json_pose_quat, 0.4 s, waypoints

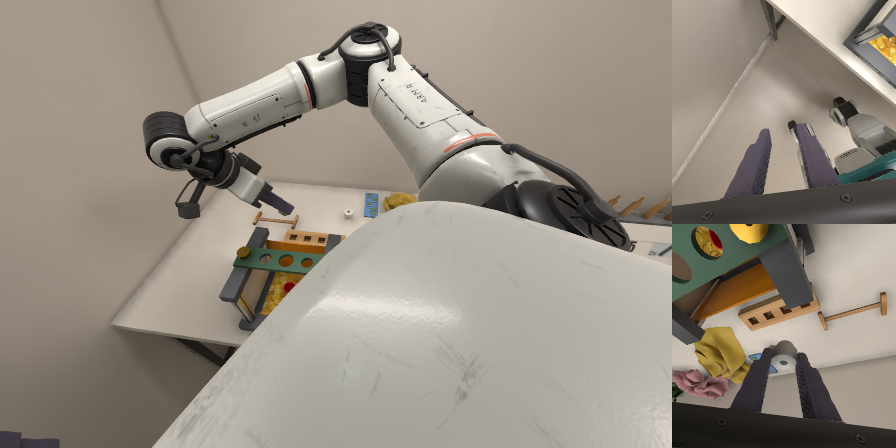R 446 -340 201, -8 -57 -82, 99 -14 1, 32. L 339 109 268, 0 0 -100, -34 -94 0, 35. Base. Head -57 46. Camera 114 -68 559, 38 -58 -72, -84 -55 0
{"right": {"position": [0.446, -0.340, 0.201], "rotation": [0.198, 0.722, 0.624, -0.224], "gripper": 0.032}, "left": {"position": [0.339, 0.109, 0.268], "rotation": [0.001, -0.985, 0.172, -0.001], "gripper": 0.035}, "base": [0.000, 0.000, 0.000], "head": [-0.994, 0.804]}

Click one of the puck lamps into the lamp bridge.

{"right": {"position": [0.400, -0.255, 0.226], "rotation": [0.159, 0.807, 0.509, -0.255], "gripper": 0.001}, "left": {"rotation": [0.001, -0.985, 0.174, 0.000]}, "head": [-0.993, 0.803]}
